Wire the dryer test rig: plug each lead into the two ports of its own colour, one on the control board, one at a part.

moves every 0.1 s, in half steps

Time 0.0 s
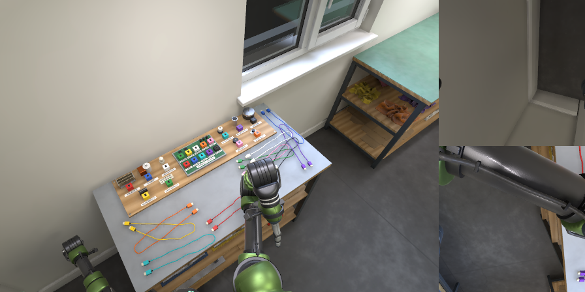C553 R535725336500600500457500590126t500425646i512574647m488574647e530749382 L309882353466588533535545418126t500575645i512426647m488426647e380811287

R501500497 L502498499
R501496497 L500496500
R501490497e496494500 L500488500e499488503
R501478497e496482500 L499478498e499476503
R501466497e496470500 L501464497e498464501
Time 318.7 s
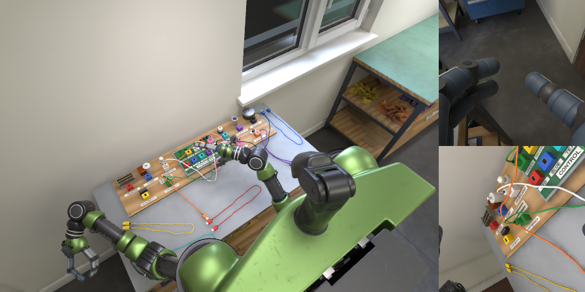C553 R484744422431563536564576490126t500425646i512574646m488574646e580775349 L373771305544544422410523463024t500521646i512481647m488480647e439752313

L496494486
hold
L503498496500498500500
hold
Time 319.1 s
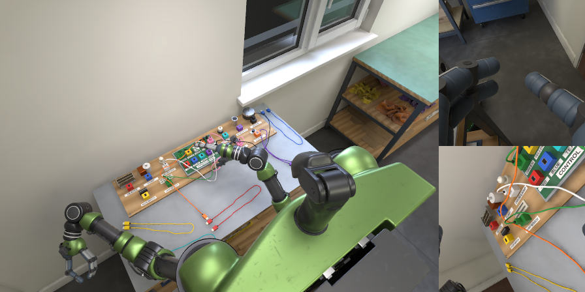C553 R484744422431563536564576490126t500425646i512574646m488574646e580775349 L372770304546542422411524460024t500521646i512481647m488480647e438751313

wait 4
L503496501
R504500500
hold
hold
R502500499
hold
hold
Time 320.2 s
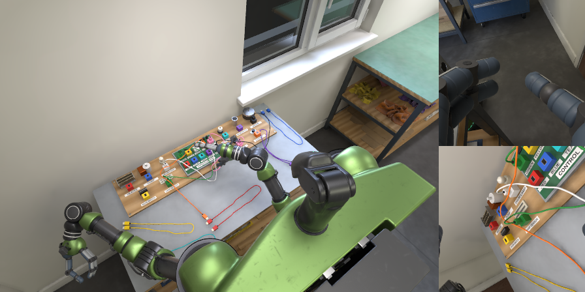C553 R484745422431563536564576489126t500425646i512574646m488574646e580775349 L373770305546542422411524460024t500521646i512481647m488480647e437751313

B500498500
B500492500
B500484500
B500475500
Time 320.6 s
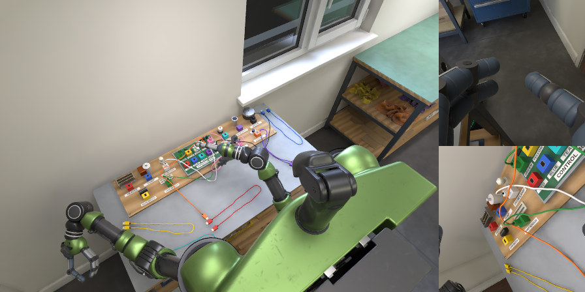C553 R486745424431563536564576490126t500425646i512574646m488574646e582775350 L374770306547542422412524460024t500521646i512481647m488480647e440751315

B500466500
B500458500
B500451500
B500446500
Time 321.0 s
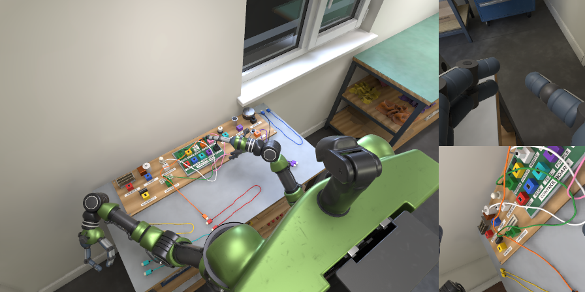C553 R501745434431563536564576489126t500425646i512574646m488574646e597775360 L389770316546542422411524460024t500521646i512481647m488480647e454751324

B500441501
B500436501
B499432500
B499430500
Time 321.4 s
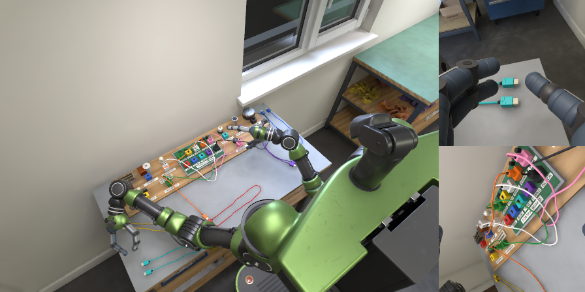C553 R523745449431563536564576490126t500425646i512574646m488574646e619775375 L411770331547542422412524460024t500521646i512481647m488480647e476751339

B500429500
B500428500
R500498500500498500500 B500429500
R502498499 B500431501
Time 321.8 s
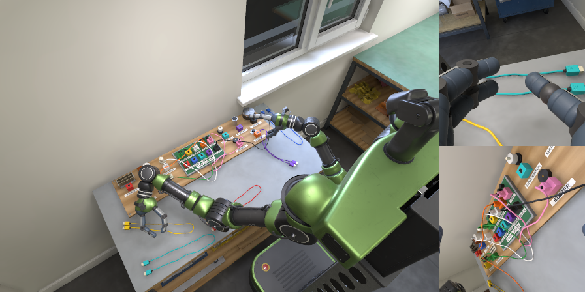C553 R548745466431563536564576490126t500425646i512574646m488574646e644775393 L437770348547542422412524460024t500521646i512481647m488480647e502751356

B500434501
B499438500
B500443500
B500449500
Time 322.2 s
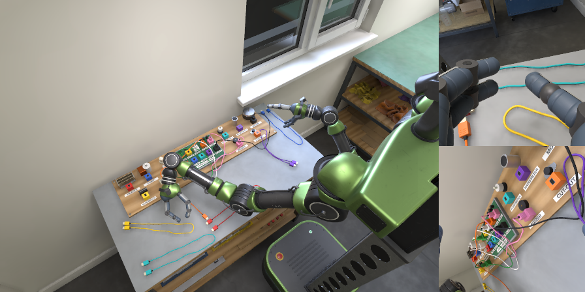C553 R571744481430563535564576490126t500425646i512574646m488574646e666775408 L459770363547542422411524460024t500521646i512481647m488480647e524751371

B500456500
B500464500
B500472500
B500480500
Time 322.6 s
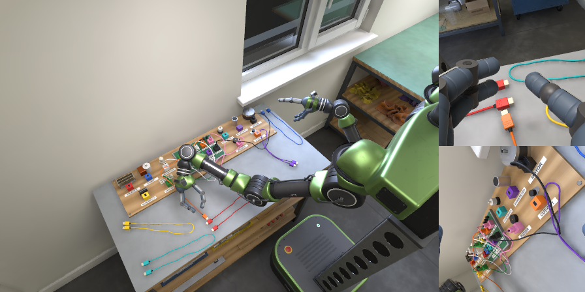C553 R584745491430563535564576490126t500425646i512574646m488574646e679775417 L473769372546542422411524460024t500521646i512481647m488480647e537751380

B500488500
hold
hold
hold
